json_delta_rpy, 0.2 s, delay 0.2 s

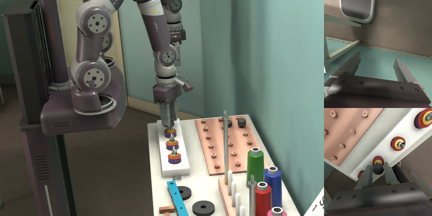R 288 -135 70, -1 0 -100, -59 -81 1, 35. L 357 315 121, 0 0 -100, 0 100 0, 94. Base. Camera 198 -1622 776, 4 91 -41, 99 -8 -7

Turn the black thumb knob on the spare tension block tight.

{"right": {"position": {"x": 0.7, "y": -0.3, "z": 0.2}, "rotation": {"roll": 0.4, "pitch": 0.0, "yaw": 11.2}}}
